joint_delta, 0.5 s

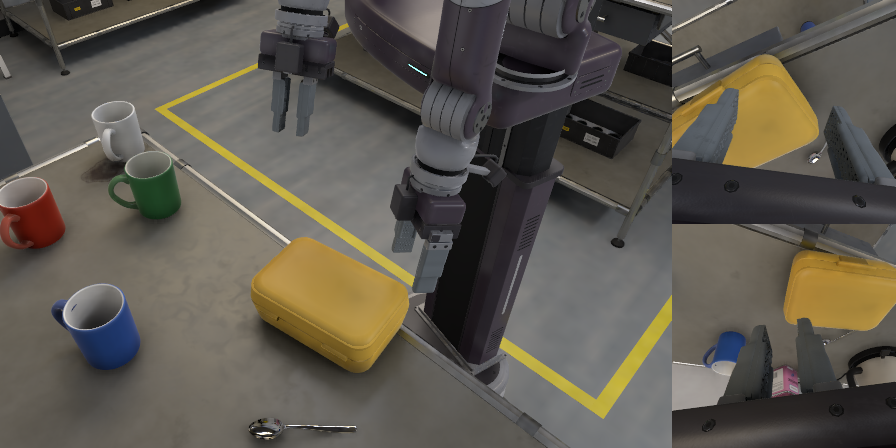R joints -39 25 3 134 -1 -3 -5, 348 45 243, 28 23 -93, -70 71 -4, 24. L joints 21 -9 76 109 0 -9 -38, 285 273 132, 21 8 -97, 28 95 14, 76. Torso joints 908. Camera 627 674 694, -35 -63 -69, -87 49 -1

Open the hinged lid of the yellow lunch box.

R498516519511487422447500 L485569518491497404495501
